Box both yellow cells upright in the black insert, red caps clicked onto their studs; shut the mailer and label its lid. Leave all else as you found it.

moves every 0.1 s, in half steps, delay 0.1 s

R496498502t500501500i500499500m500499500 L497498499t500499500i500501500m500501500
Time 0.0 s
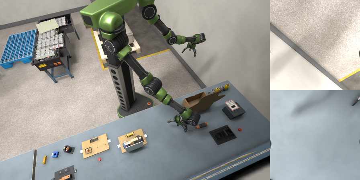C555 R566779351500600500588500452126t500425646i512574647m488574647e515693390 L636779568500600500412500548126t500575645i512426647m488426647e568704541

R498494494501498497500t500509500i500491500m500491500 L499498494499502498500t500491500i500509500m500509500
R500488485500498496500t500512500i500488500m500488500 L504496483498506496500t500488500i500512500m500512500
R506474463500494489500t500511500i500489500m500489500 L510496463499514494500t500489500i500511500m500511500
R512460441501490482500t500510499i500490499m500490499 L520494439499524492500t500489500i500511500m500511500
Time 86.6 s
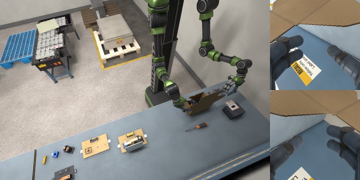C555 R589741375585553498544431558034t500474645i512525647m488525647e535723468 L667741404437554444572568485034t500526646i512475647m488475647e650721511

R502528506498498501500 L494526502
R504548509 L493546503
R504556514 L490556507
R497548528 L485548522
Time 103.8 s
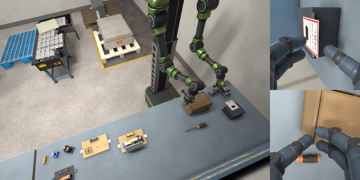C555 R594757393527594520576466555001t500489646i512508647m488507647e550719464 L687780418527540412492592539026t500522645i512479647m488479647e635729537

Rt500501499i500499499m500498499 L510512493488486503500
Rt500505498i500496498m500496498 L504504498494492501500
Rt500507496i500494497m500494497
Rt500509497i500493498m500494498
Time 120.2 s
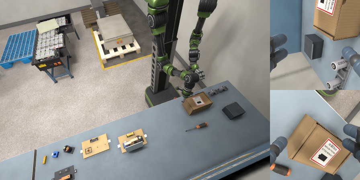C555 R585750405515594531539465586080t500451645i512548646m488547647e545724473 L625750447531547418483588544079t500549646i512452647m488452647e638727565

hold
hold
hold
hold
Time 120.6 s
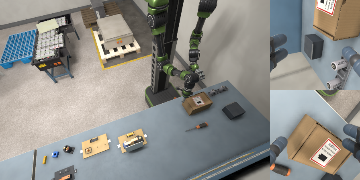C555 R585750405515594531539465586080t500451645i512548646m488547647e545724473 L625750447531547418483588544079t500549646i512452647m488452647e638727565

hold
hold
hold
hold
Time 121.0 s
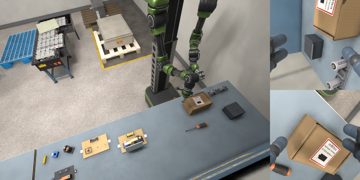C555 R585750405515594531539465586080t500451645i512548646m488547647e545724473 L625750447531547418483588544079t500549646i512452647m488452647e638727565

done
